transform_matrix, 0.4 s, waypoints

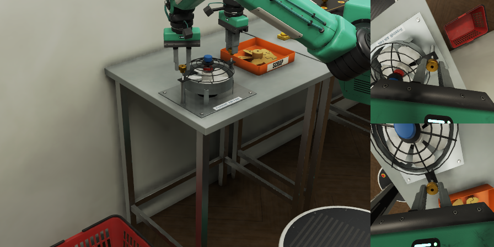R 536 86 138, 0 0 -100, 92 -40 0, 25. L 585 301 137, -1 -1 -100, 79 62 -1, 25. Base. Camera -287 1439 789, 52 -68 -52, -80 -60 0
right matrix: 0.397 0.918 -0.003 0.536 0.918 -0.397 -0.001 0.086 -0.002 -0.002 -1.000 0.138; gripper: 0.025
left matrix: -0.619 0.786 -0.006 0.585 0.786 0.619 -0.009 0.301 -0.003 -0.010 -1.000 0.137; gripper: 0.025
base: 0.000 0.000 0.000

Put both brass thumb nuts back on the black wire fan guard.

right matrix: 0.397 0.918 -0.004 0.536 0.918 -0.397 -0.001 0.087 -0.003 -0.004 -1.000 0.126; gripper: 0.000
left matrix: -0.618 0.786 -0.006 0.585 0.786 0.618 -0.008 0.301 -0.003 -0.010 -1.000 0.125; gripper: 0.000
